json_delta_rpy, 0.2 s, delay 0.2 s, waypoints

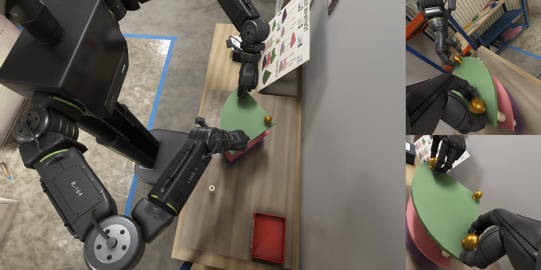R 503 -93 260, -2 -1 -100, 87 50 -2, 33, tips 14 17 104, 20 62 105, 5 62 105, -8 34 53, -18 33 47. L 507 122 262, 0 2 -100, -1 100 3, 34, tips 12 -17 104, 20 -63 105, 5 -63 105, -8 -33 52, -18 -33 47. Base. Camera 491 -308 941, -14 32 -94, 98 17 -8

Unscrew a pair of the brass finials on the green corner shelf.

{"right": {"position": {"x": 3.9, "y": 0.7, "z": 2.0}, "rotation": {"roll": 1.0, "pitch": -1.1, "yaw": -29.6}, "grip": 0.29, "thumb": {"thumb_x": -1.0, "thumb_y": 5.0, "thumb_z": 0.0}, "index": {"index_x": 0.0, "index_y": -5.0, "index_z": 0.0}, "middle": {"middle_x": 0.0, "middle_y": -4.0, "middle_z": 0.0}, "ring": {"ring_x": 0.0, "ring_y": -0.1, "ring_z": 3.3}, "little": {"little_x": 0.0, "little_y": -0.2, "little_z": 2.5}}, "left": {"position": {"x": -0.5, "y": -2.0, "z": 1.1}, "rotation": {"roll": -1.8, "pitch": -0.2, "yaw": -29.4}, "grip": 0.29, "thumb": {"thumb_x": 0.0, "thumb_y": -5.0, "thumb_z": 0.0}, "index": {"index_x": 0.0, "index_y": 5.0, "index_z": 0.0}, "middle": {"middle_x": 0.0, "middle_y": 5.4, "middle_z": 0.0}, "ring": {"ring_x": 0.0, "ring_y": -1.4, "ring_z": 2.4}, "little": {"little_x": 0.9, "little_y": -0.1, "little_z": 3.5}}, "base": {"forward": -0.5, "left": -0.5, "turn_left": 0.0}}
